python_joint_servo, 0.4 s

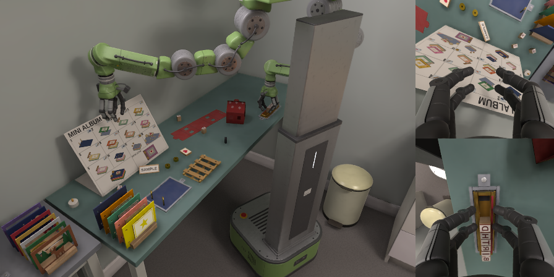R joints -12 -50 63 71 31 -100 20, 317 -145 38, 0 -1 -100, 92 40 0, 30, tips 18 -23 147, 18 23 146, -18 22 146, -18 -22 146. L joints 69 35 41 32 127 138 13, 288 730 289, 0 0 -100, -70 72 0, 39, tips 18 28 147, 18 -28 147, -18 -28 147, -18 28 147. Torso joints 839. Base. Camera -874 966 925, 71 -42 -56, -52 -85 -2
right.servo_j([-0.217, -0.876, 1.098, 1.232, 0.536, -1.750, 0.346])
right.gripper.move(0.030)
right.move_thumb(0.018, -0.023, 0.147)
right.move_index(0.018, 0.023, 0.146)
right.move_middle(-0.018, 0.022, 0.146)
right.move_ring(-0.018, -0.022, 0.146)
left.servo_j([1.199, 0.611, 0.717, 0.559, 2.223, 2.416, 0.223])
left.gripper.move(0.039)
left.move_thumb(0.018, 0.028, 0.147)
left.move_index(0.018, -0.028, 0.147)
left.move_middle(-0.018, -0.028, 0.147)
left.move_ring(-0.018, 0.028, 0.147)
torso.move(0.839)
base.move(0.000, 0.000, 0.000)

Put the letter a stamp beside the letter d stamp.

right.servo_j([-0.215, -0.907, 1.139, 1.258, 0.558, -1.798, 0.366])
right.gripper.move(0.039)
right.move_thumb(0.018, -0.028, 0.147)
right.move_index(0.018, 0.028, 0.146)
right.move_middle(-0.018, 0.027, 0.146)
right.move_ring(-0.018, -0.027, 0.146)
left.move_thumb(0.018, 0.027, 0.147)
left.move_ring(-0.018, 0.028, 0.146)
